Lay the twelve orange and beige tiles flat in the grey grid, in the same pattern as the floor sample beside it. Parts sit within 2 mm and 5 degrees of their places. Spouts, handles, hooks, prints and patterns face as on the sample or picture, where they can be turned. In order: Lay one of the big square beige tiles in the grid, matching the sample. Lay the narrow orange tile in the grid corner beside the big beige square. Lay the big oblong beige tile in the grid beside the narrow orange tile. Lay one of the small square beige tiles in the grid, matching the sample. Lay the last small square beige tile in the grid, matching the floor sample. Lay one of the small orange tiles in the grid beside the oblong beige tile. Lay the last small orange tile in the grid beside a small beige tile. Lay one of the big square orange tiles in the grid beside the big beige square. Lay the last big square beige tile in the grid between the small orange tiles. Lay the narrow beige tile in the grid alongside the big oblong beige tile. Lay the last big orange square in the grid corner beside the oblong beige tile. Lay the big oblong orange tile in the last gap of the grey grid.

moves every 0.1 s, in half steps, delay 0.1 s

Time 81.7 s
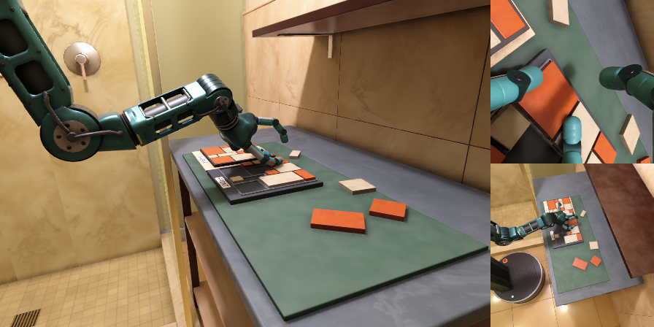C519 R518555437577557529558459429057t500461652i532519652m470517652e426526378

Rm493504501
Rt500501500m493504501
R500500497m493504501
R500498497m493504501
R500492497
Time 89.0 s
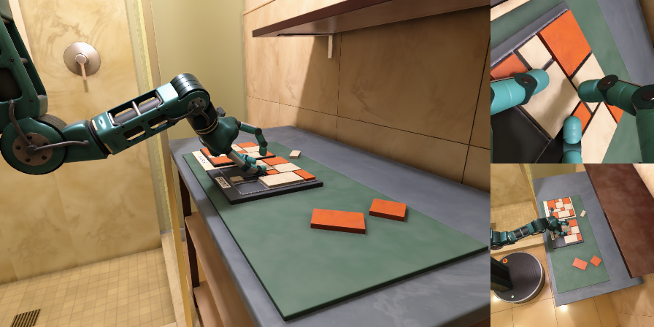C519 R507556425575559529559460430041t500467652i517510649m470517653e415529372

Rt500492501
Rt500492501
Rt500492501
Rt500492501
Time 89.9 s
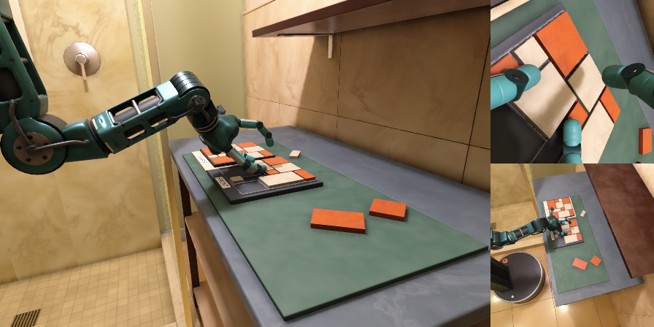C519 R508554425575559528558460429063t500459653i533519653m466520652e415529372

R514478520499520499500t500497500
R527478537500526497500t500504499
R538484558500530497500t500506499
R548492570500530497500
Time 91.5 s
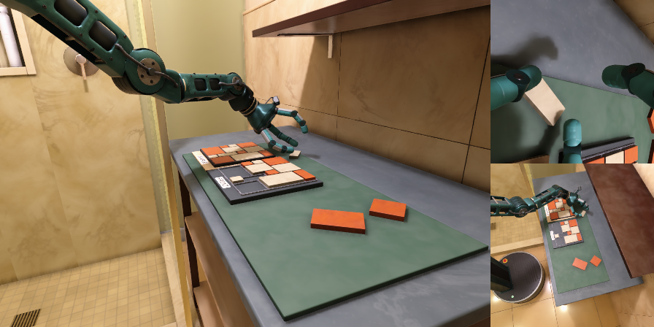C519 R535555462579556474499458409061t500461653i533519653m466520652e446503414

hold
R500516497501500499500
R500528497
R500522497
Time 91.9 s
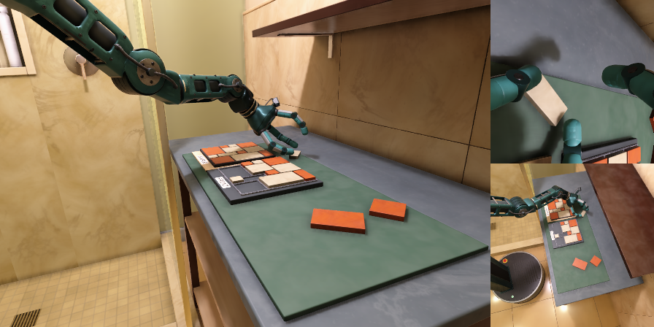C519 R535557462579556474499459409061t500461653i533519653m466520652e446503413

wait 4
R501502499
hold
hold
hold
Rt500506500i495497500m505497500
Rt500511500i490494500m510494500
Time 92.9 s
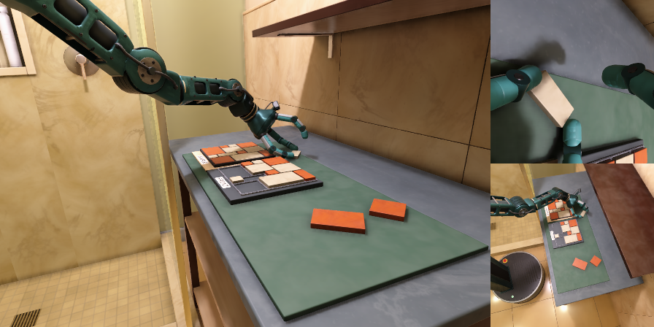C519 R535559462579556474499459409061t500461653i533519653m466520652e446502414

Rt500503499i495497499m505497499
Rt500512496i486492495m516491495
Rt500519493i480488490m525485489
R500504500t500519494i480488491m524486490
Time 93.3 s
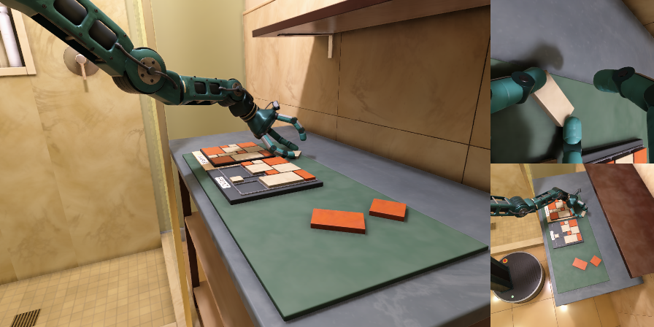C519 R535559462579556474499459409048t500467652i525514652m470517652e446502414

Ri488493495
Ri496498499
R500502500
R500496500
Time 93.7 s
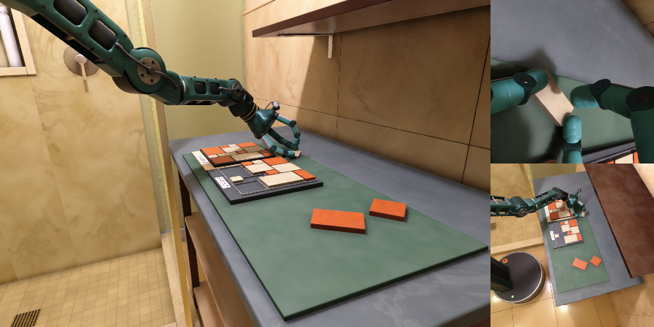C519 R535559462579556474499459409033t500467652i506504644m470517653e446502414

R500486497500506500500
R497474494500514500500
R490462484500522500500
R477458467500528500500
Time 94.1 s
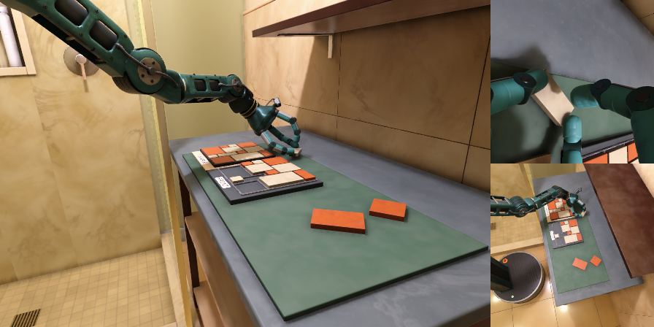C519 R535555460577556469494459409033t500467652i507504644m470517653e446503414

R466464447500532500500
R459474431500534500500
R455484421500536500500
R451492417499536499500
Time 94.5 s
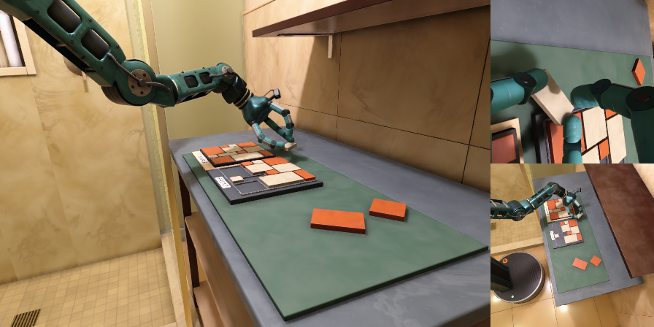C519 R527549448568556453474459413033t500467652i507504644m470517653e441508411

R450496418499536499500
R450500418499536499500
R451504417499536501500
R451508417499534501500
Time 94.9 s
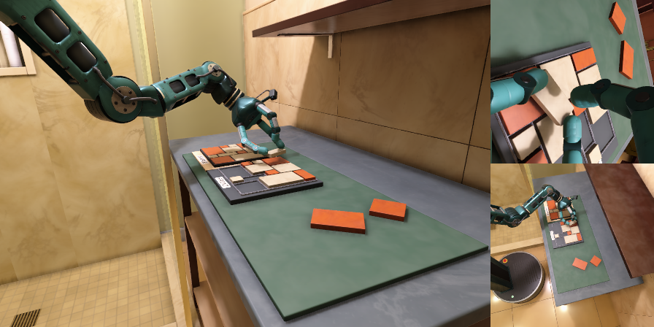C519 R516548431554556438452459422033t500467652i507504644m470517653e435515404

R455510424500534500500
R461512433499536499500
R470512446497532500500
R480510464499524501500
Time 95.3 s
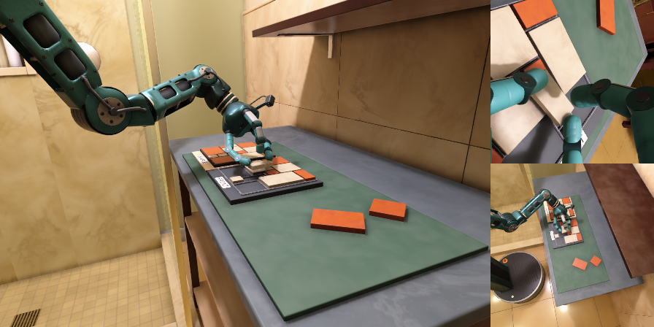C519 R507550415537556426435459436033t500467652i507504644m470517653e430520398

R489508480500514500500
R496504493
R499502499500502500500
hold
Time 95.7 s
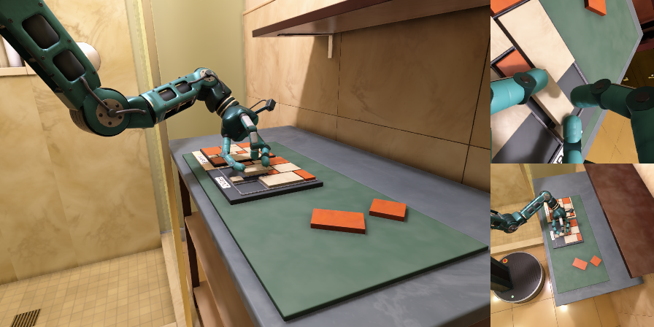C519 R504552411530556423429459442033t500467652i507504644m470517653e430520397

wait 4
R501498501
hold
hold
hold
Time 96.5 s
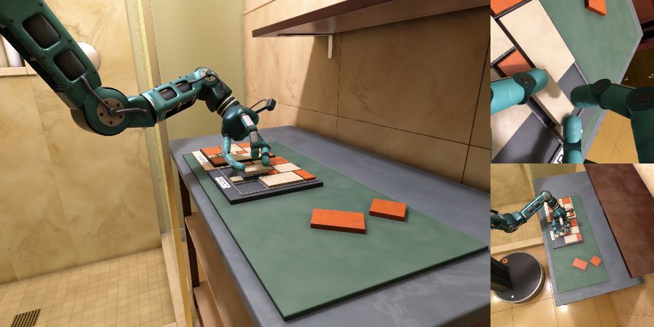C519 R505552411530556423429459442033t500467652i507504644m470517653e431520397

R497504500503500500500
R497510500506498503500
R497514500
R499516499
R500514500
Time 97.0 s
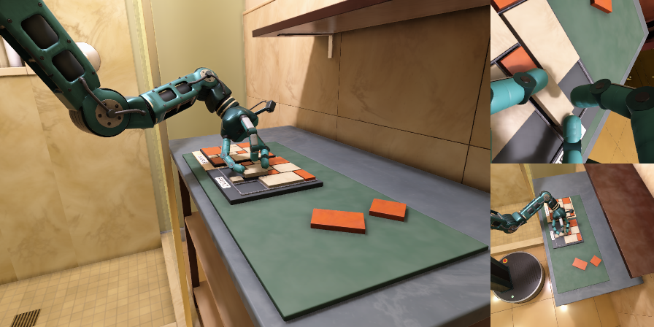C519 R504553412530559425430460441033t500467652i507504644m470517653e430520396

R500510500
hold
hold
hold
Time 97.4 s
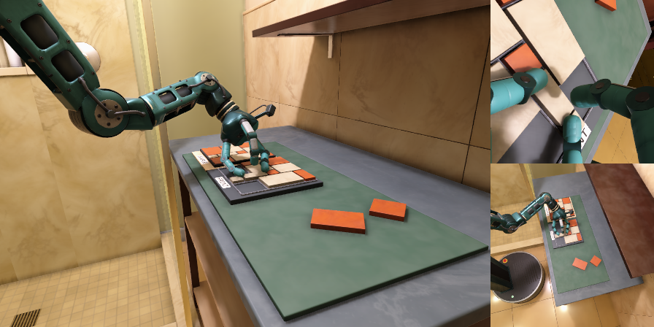C519 R504555411530558425430459441033t500466653i507504644m471517653e430520396

Ri501501500
Rt500514495i507504503m517490493
Rt500503499i518510507m505497498
Rt500495500i525514508m496502500
Rt500494500i521512506m495503500
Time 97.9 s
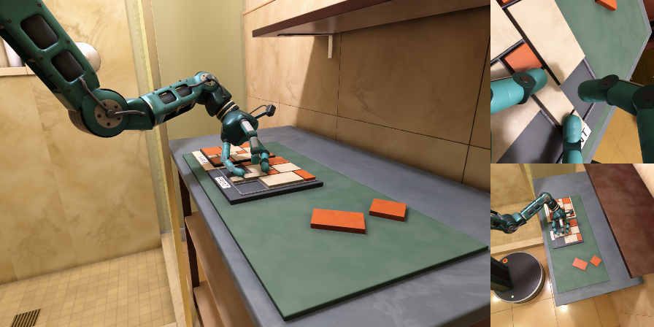C519 R504555411530559425430459441041t500466653i517510649m471517652e430520396

Rt500494500m494504500
Rt500494500m493504500
Rt500494501i502501500
Rt500494501m494504501
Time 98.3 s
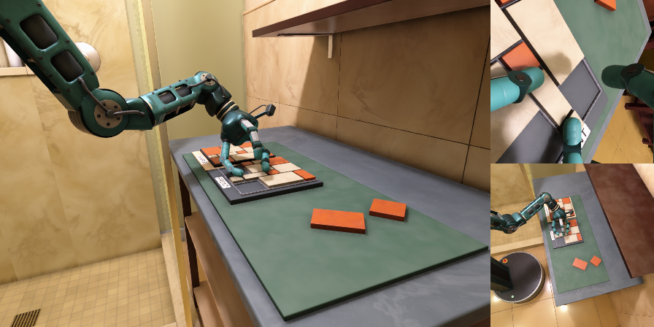C519 R504555411530558425430460441058t500463652i533519653m468518651e430520396

Rt500494501
Rt500494501m494503502
R501500501t500494501
R503494500t500494501
R507488496500496500500t500494501m495503501
R514480489500490500500m498501501
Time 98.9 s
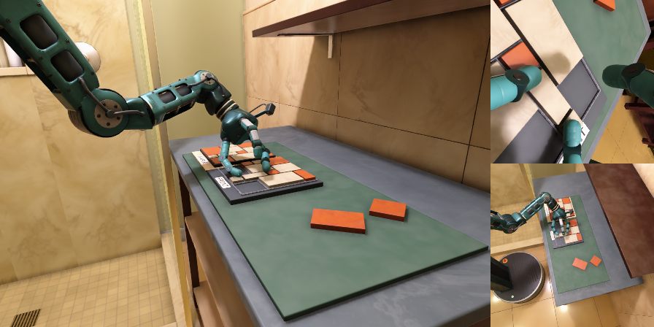C519 R504554411530559425430460441064t500460652i534519653m464521653e430520396

R530478477500482500500t500502500m502499500
R549480464499478499500t500504500m504498499
R566488453499476499500t500504500
R578492445499476499500
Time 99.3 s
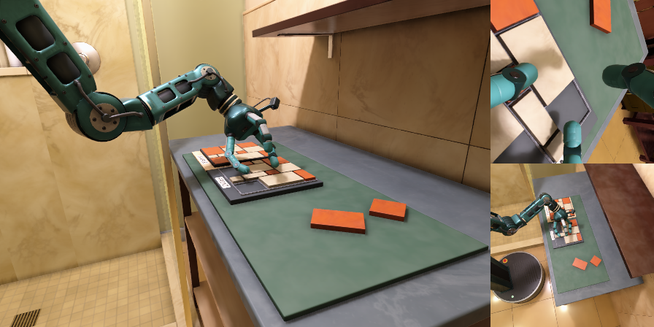C519 R510551407538558428437459433065t500458653i534519653m464521653e430522392

R582498444499478499500
R582500444499478499500
R581502443499476499500
R581502443500476500500
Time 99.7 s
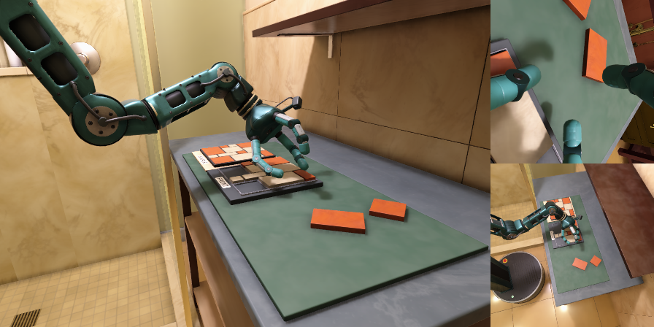C519 R527550396550557435449459425063t500460653i534519653m465520652e434522386

R579506444500476500500
R581508443499476499500
R581510443499476499500
R578510445499476499500
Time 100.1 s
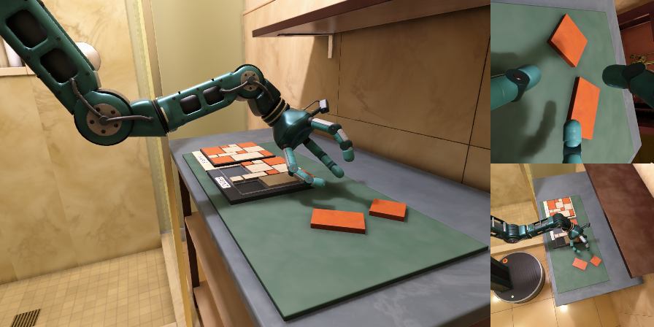C519 R544551384560557444462459417063t500460653i534519653m465520652e441520381

R570510452500476497500
R559512458500476497500
R542514468500480500500
R526514481500486500500
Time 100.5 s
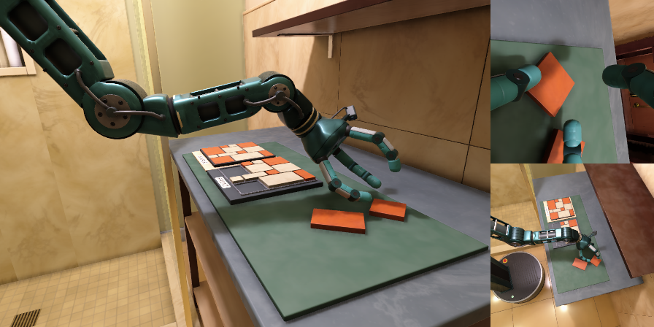C519 R559553374569556454476459412063t500460653i534519653m465520652e450516375

R513508493500492500500
hold
hold
hold
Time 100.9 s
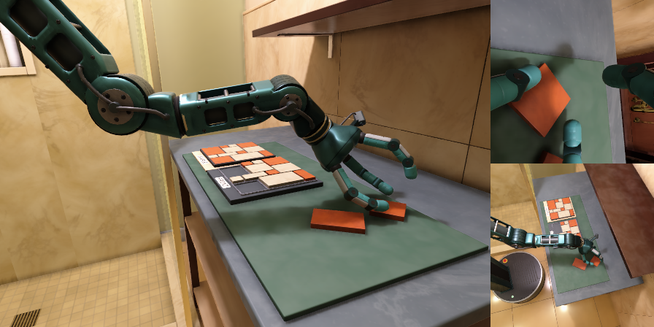C519 R563555372572556459482459411063t500460653i534519653m465520652e453514373

hold
R500514500
R500526500
R500522500
hold
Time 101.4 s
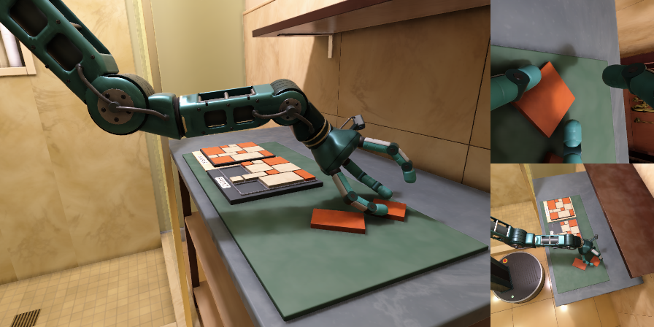C519 R563558372572556459482459411063t500460653i534519653m465520652e453514373

Rt500501500
hold
Rt500504500i497498500m502499500
Rt500509500i492496500m507496500
Rt500511500i490494500m510494500
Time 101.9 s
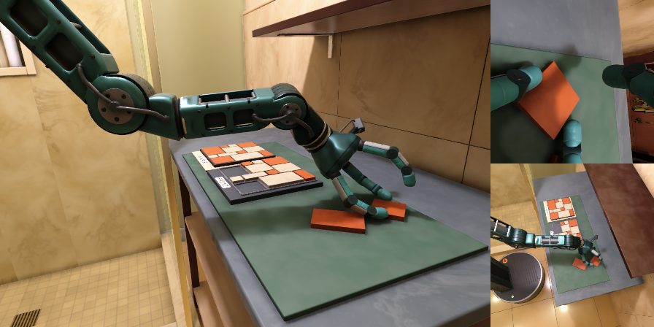C519 R563559372572556459482459411061t500462653i533519653m466520652e453514373

Rt500507500i495497500m510494500
R500502500t500507499i496497500m506497499
Rt500506498i496498499m505497498
Rt500513495i488493495m514492494
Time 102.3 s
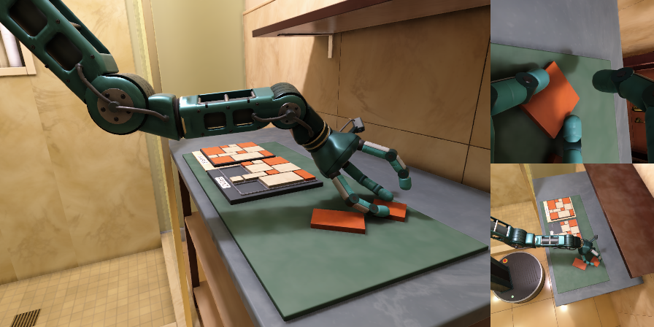C519 R563559372572556459481459411048t500468654i525515653m470517654e453514373

Rt500519492i481489490m522487490
Rt500521492i482489490m525486489
Ri489494494
R500502500i496498499
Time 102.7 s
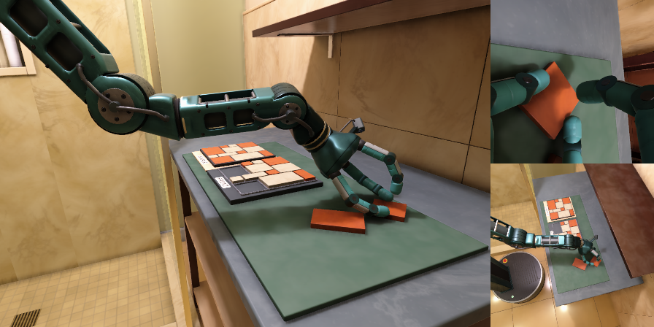C519 R563559372572556459482458411035t500468653i509505645m470518653e453514373

R500498500i500500501
R499490501500498500500
R493476501500492500500
R483464505499484499500
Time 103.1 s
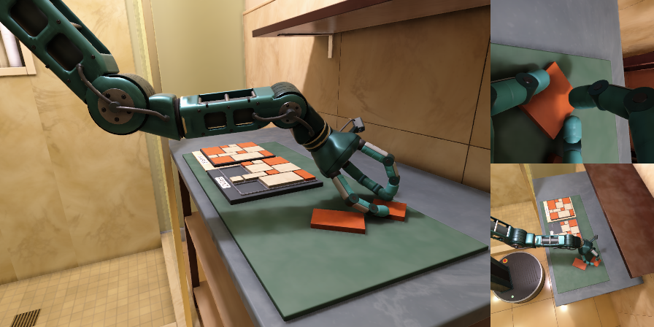C519 R563558372572556459482458411032t500468653i505503644m469518653e453514373

R463462513499474499500
R441462523500468500500
R419470531500466500500
R406478537500466500500
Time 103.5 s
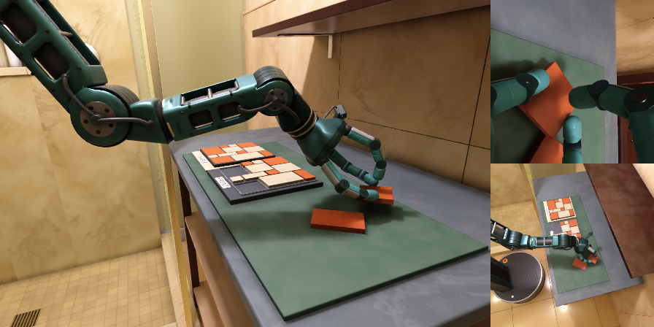C519 R556551375578556472497458409032t500468653i505503644m469518653e445519370

R399490541500466500500
R399494541500466500500
R400500540500466500500
R399504539500464500500
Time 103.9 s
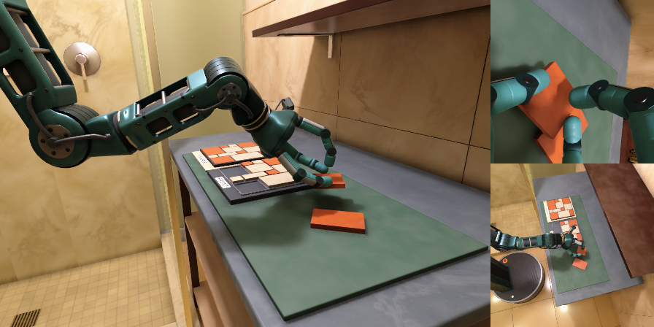C519 R536548384583556492519458411032t500468653i505503644m469518653e428526369

R397508540500464500500i501501500m524486489
R400508540500466500500
R411510538500466500500
R426512532500466500500
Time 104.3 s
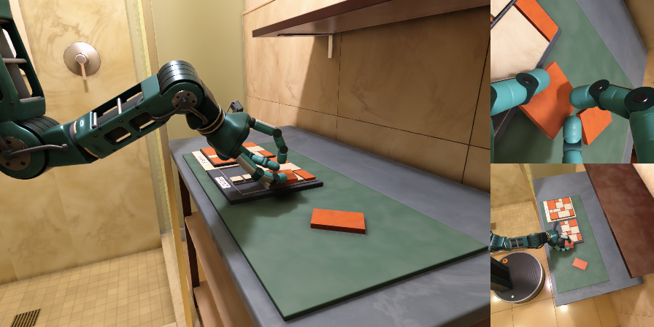C519 R515549393582556512541458419033t500468653i506503644m469518653e412529368

R446512521500472500500
R466512513500480503500
R484508507500490503500
R496504501500496500500
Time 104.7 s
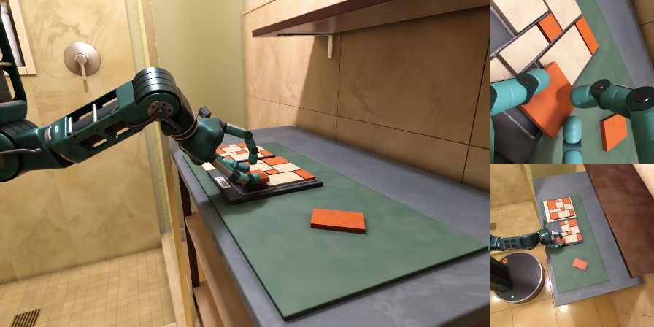C519 R502551398578556529556458429033t500468653i506504644m469518653e404530367

hold
hold
R500504503497500503500
R500510503496500507500
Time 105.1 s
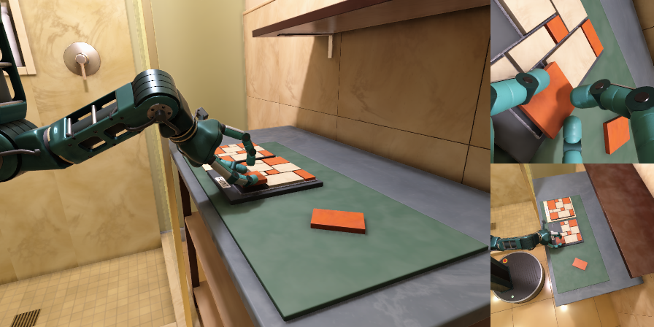C519 R502552398577556530557458430033t500468653i506504644m469518653e404530367

R501514501
R500516500
R500514500
R500510500
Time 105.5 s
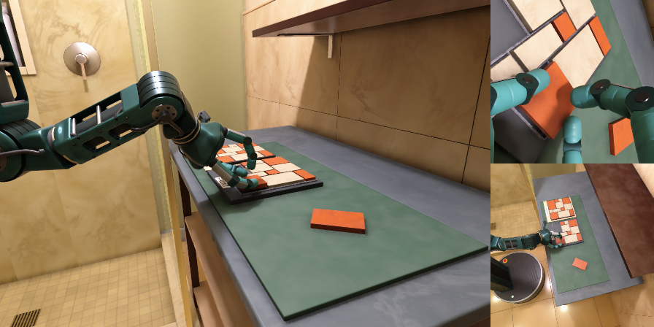C519 R502554399576559529559459430033t500468653i506504644m469518653e405530367

hold
hold
hold
Rt500519493i502501501m523487490
Rt500509496i512507505m513493495
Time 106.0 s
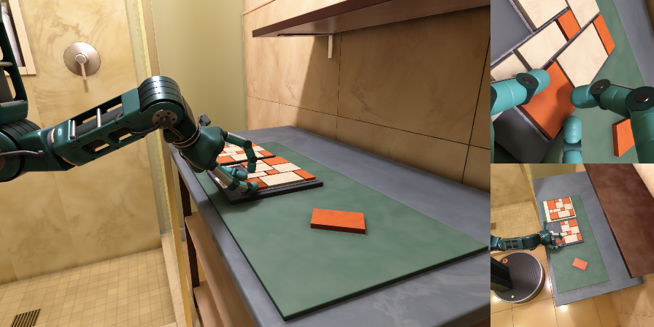C519 R502556399576559529559459430033t500468653i506504644m469518653e404530367

Rt500497499i523513508m501499499
Rt500493499i525515507m497502499
Rt500492500m496503500
Rt500492500
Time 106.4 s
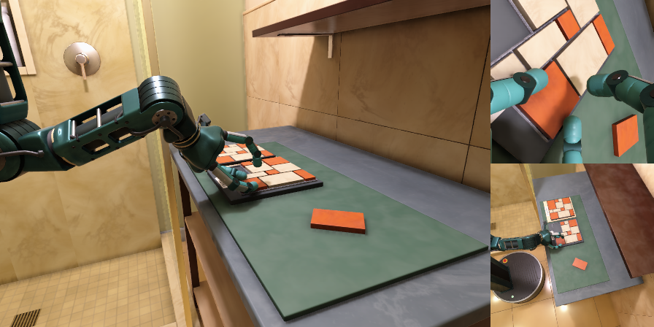C519 R502555399576559529559459430048t500466652i525514651m470517652e404530367

R499502501t500493501m498501500
Rt500493501
Rt500493501
Rt500492501
R497500503
R497496503t500491502
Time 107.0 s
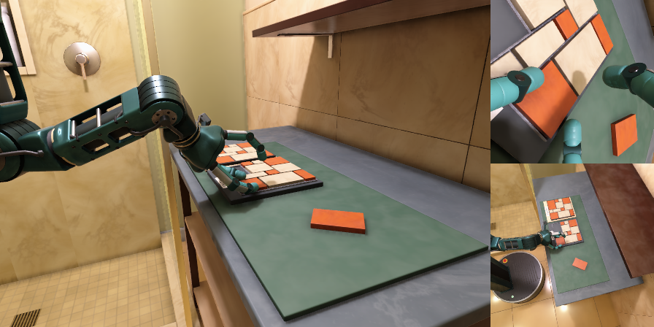C519 R502555398576558529558459430060t500463651i534519652m466520652e404530367

R500490500500504500500
R504482496500512500500
R519478485500520500500
R536478468500524500500t500504499
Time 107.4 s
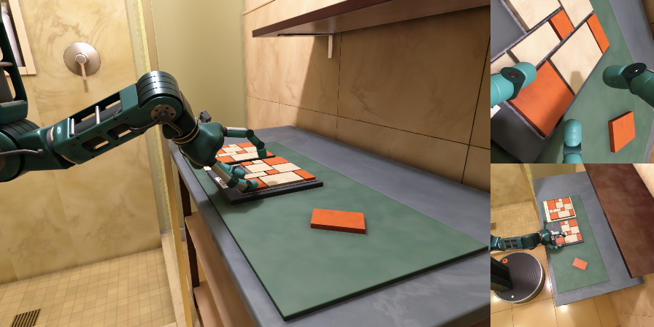C519 R502553398577559526556459428065t500455653i534519652m466520652e404530367

R553484452500528500500t500506499
R567492439500530500500
R572498434500530500500
R574502432500530500500
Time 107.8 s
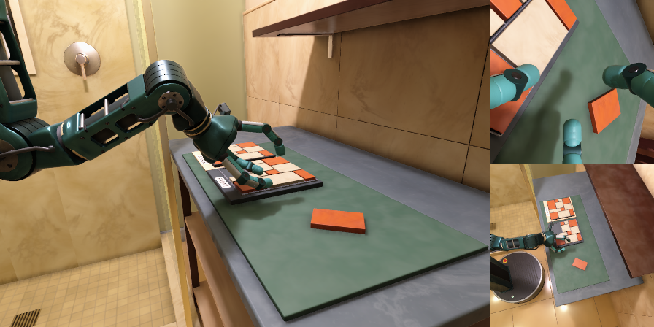C519 R512550389580559511541459419062t500460652i534519652m466520652e411529367

R574506432500530500500
R574510432500532500500
R568514438500530500500
R559516446500530500500
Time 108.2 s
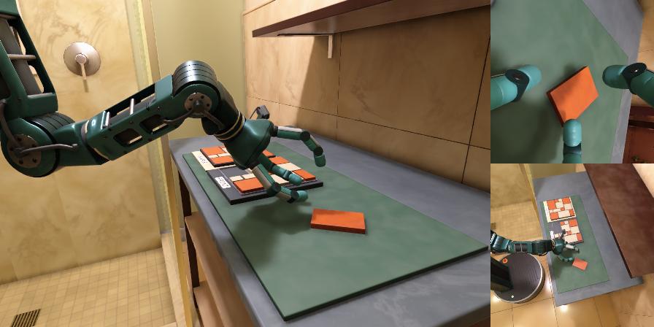C519 R528551374581559494523459412062t500460652i534519652m466520652e422528366

R545516460500528500500
R529516475500522500500
R514514486500512500500
hold
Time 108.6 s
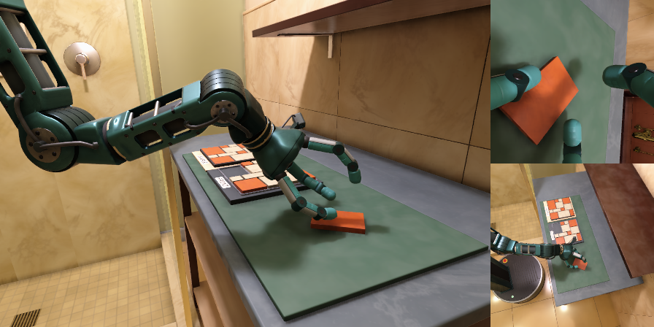C519 R538555365578559478506459409062t500460652i534519652m466520652e429526366

hold
hold
R500514500500500497500
R500524500
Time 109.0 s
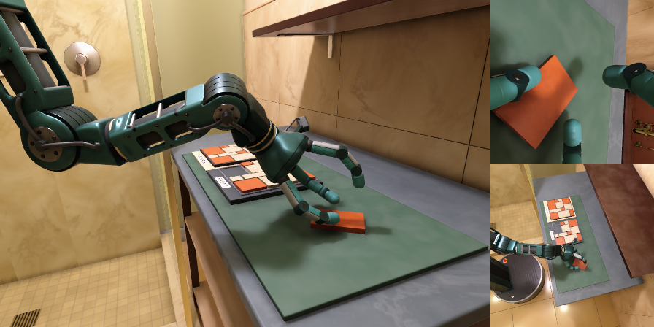C519 R538555364577559477504459409062t500460652i534519652m466520652e430526366

R500520500
hold
R500502500
hold
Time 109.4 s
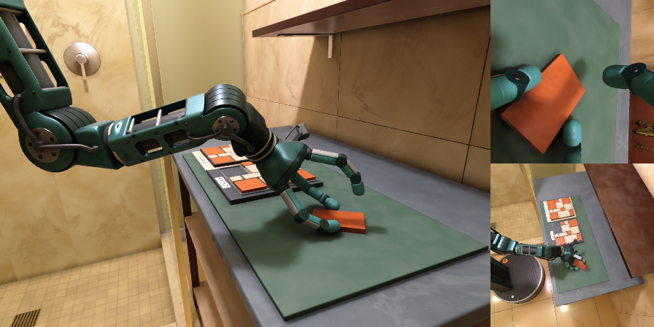C519 R539559364578558477503459409062t500460652i534519652m466520652e429526366

Rt500503500i498499500m502499500
Rt500508500i493496500m507496500
Rt500512500i490494500m510494500
Rt500503499i497498499m504498499
Rt500510497i489493496m514492495
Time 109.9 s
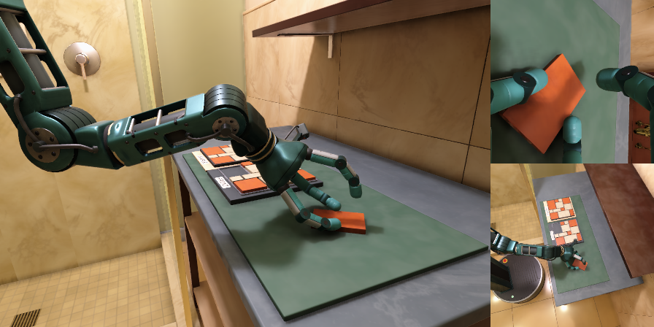C519 R539559364578558477503459409049t500467653i527516652m470517653e429526366

Rt500516494i483490492m521488491
Rt500518494i481489492m524486490
Ri488493495
Ri496498499
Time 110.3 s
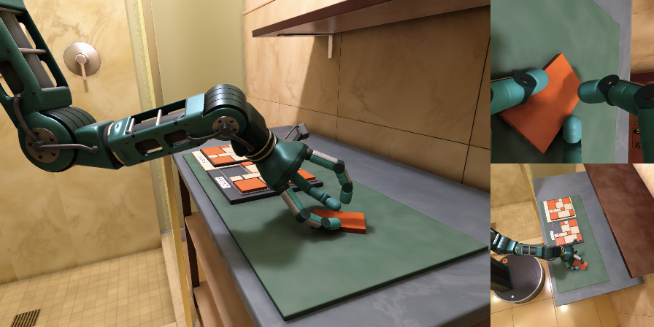C519 R539559364578558477503460409036t500467652i510506645m470517653e429526366

R500496500
R499488501500502500500
R496476507500508500500
R490466515500516500500
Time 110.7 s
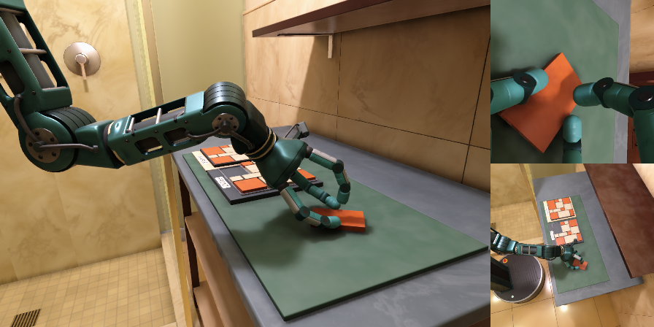C519 R538557364578558476502460409035t500467652i509505645m471517653e429526366

R478462532500524500500
R463462551500528500500
R450470570500530500500
R440478579501532499500
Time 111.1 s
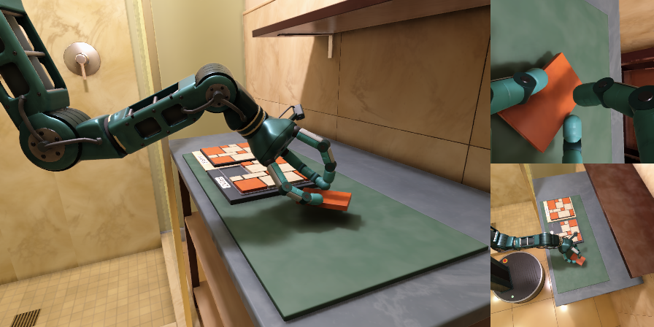C519 R533550371572559463487460410035t500467652i509505645m471517653e426527369

R436488583501532499500
R437492585500532500500
R437498585500532500500
R437500585500532500500
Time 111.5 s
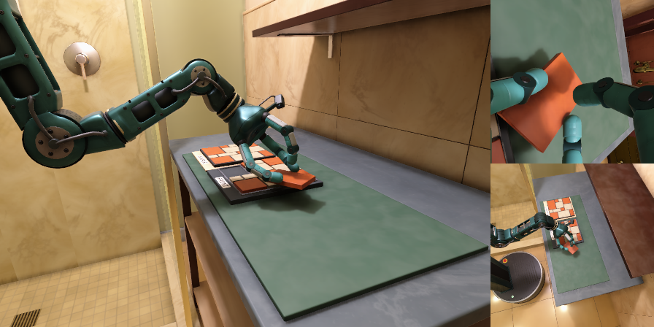C519 R519547388562559448467460415035t500467652i509505645m471517653e421528375

R437502585500532500500
R439504583500532500500
R437506582500532500500
R437508582503530500500
